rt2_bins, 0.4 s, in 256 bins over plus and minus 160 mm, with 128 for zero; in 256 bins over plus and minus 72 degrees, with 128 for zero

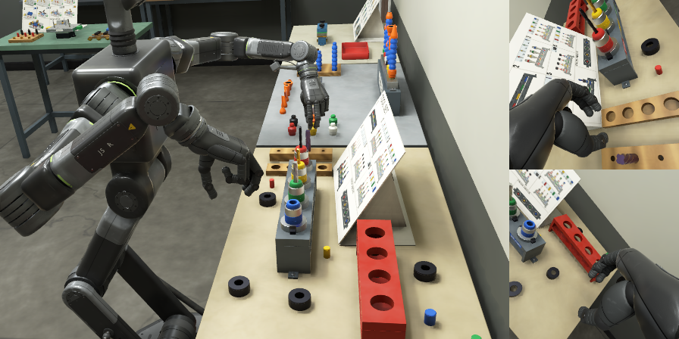R 332 -449 342, 0 0 -100, 94 34 0, 48, tips 15 15 124, 24 78 125, 6 79 126, -10 41 66, -21 39 60. L 437 307 156, 1 0 -100, -34 94 -1, 34, tips 15 -22 124, 24 -71 125, 6 -71 125, -10 -40 66, -21 -39 59. Base. Camera 531 -1297 832, -16 87 -46, 99 14 -7

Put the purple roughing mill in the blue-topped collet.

0 128 128 128 128 128 128 127 128 128 128 128 128 128 128 128 128 128 128 128 128 128 128 119 161 109 128 128 128 165 128 128 128 128 128 128 128 128 128 128 128 128 128 128 128 128 128 128
